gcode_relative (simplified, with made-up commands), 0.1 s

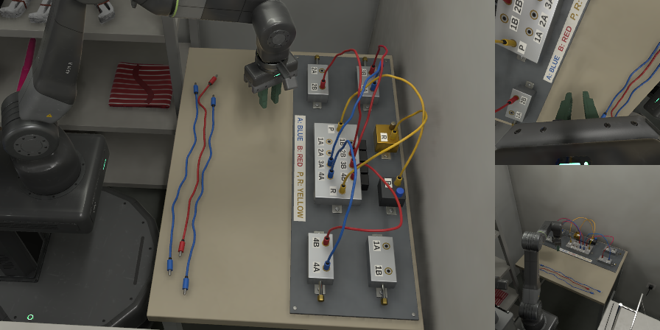R 589 105 904, -1 2 -100, -85 -53 0, 20. Base. Camera 584 -811 1948, -3 57 -82, 100 5 0

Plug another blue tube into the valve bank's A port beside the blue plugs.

G91 G1 X-10.3 Y2.3 Z-2.1 A2.7 B1.8 C-1.7 S20.0
